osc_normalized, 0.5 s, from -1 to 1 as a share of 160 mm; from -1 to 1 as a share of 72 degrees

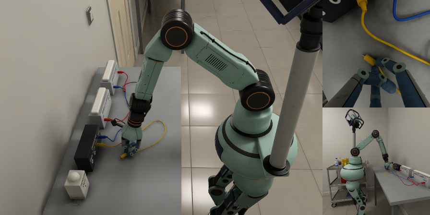R 502 51 15, 28 25 -93, -70 -61 -37, 15, tips 0 28 102, 8 2 146, -9 2 146. Base. Camera 272 828 982, 6 -74 -67, -100 -5 -4

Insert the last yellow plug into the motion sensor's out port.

[0.011, 0.199, 0.276, 0.040, 0.037, -0.077, 1.00, 0.000, 0.000, 0.000, 0.000, 0.000, 0.000, 0.000, 0.000, 0.000, 0.000, 0.000, 0.000]
